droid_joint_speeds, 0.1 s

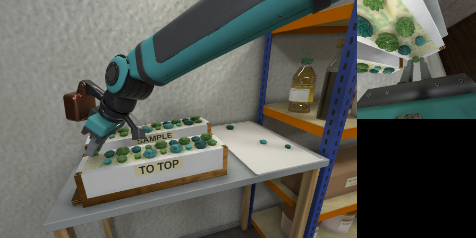R joints -45 16 96 21 35 -34, 636 644 120, 25 54 -80, -91 42 0, 18. Camera 184 507 334, 92 -20 -33, -23 -97 -5

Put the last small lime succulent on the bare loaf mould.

[0.00, 0.02, 0.02, 0.02, -0.04, -0.03, 0.85]
